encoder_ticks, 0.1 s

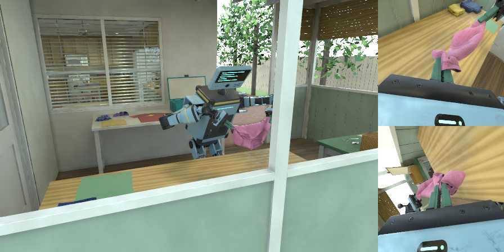R joints 95 70 -52 120 100 -56 82, 507 -228 1092, 46 66 -60, -35 -48 -80, 5. L joints 125 44 -91 100 117 -40 -23, 570 61 1098, 27 -79 -54, -95 -33 0, 3. Torso joints 413. Base. Camera 1728 -1318 1547, -82 50 -26, 53 85 -2
3130,2850,1456,3409,3190,1409,2979,5,3470,2554,1015,3191,3377,1598,1781,3,413,0,0,2048

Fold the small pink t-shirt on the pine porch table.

3080,2871,1458,3401,3227,1452,2900,4,3520,2517,1017,3156,3376,1554,1830,0,413,0,0,2048
